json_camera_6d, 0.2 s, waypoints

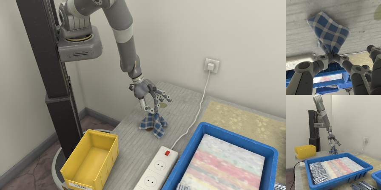R 59 74 1125, 44 82 37, 64 -57 51, 0, tips 0 -13 176, 30 94 176, 0 7 179, -30 94 176. Camera 861, 0 -80 -60
{"arm": {"position": [0.059, 0.074, 1.125], "rotation": [-0.633, -0.016, 0.774, 0.639, -0.575, 0.511], "gripper": 0.000, "thumb": [0.000, -0.013, 0.176], "index": [0.030, 0.094, 0.176], "middle": [0.000, 0.007, 0.179], "ring": [-0.030, 0.094, 0.176]}}

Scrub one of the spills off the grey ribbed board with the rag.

{"arm": {"position": [0.040, 0.106, 1.155], "rotation": [-0.630, -0.024, 0.776, 0.650, -0.565, 0.509], "gripper": 0.000, "thumb": [0.000, 0.018, 0.159], "index": [0.030, 0.094, 0.176], "middle": [0.000, -0.039, 0.147], "ring": [-0.030, 0.094, 0.176]}}
